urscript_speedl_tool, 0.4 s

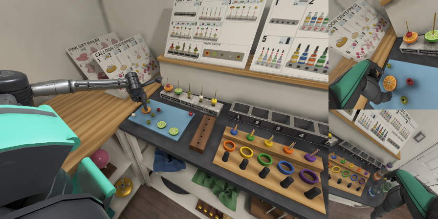R 384 234 88, 0 100 0, 65 0 76, 96, tips 15 -12 123, 21 106 124, 4 106 125, -13 107 122, -28 104 102. L -142 458 573, 7 100 2, 30 0 -96, 36, tips 15 -12 124, 15 -82 125, 7 -43 74, -10 -41 66, -21 -39 60. Base. Head 41 35. Camera 515, -6 66 75, 100 9 0

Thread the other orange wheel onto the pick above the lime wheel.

speedl(in_tool([0.000, 0.000, 0.000, 0.00, 0.00, 0.00]), a=5) # right
rq_move(0) # right
set_thumb([0.000, 0.000, 0.000]) # right
set_index([0.000, 0.000, 0.000]) # right
set_middle([0.000, 0.000, 0.000]) # right
set_ring([0.000, 0.000, 0.000]) # right
set_little([0.000, 0.000, 0.000]) # right
speedl(in_tool([0.001, -0.006, 0.063, 0.00, 0.00, 0.00]), a=5) # left
rq_move(168) # left
set_thumb([0.000, -0.009, -0.001]) # left
set_index([0.000, 0.008, 0.000]) # left
set_middle([0.000, 0.000, 0.000]) # left
set_ring([0.000, 0.000, 0.000]) # left
set_little([0.000, 0.000, 0.000]) # left
set_base([0.000, 0.000, 0.000])
set_head([0.00, 0.00])
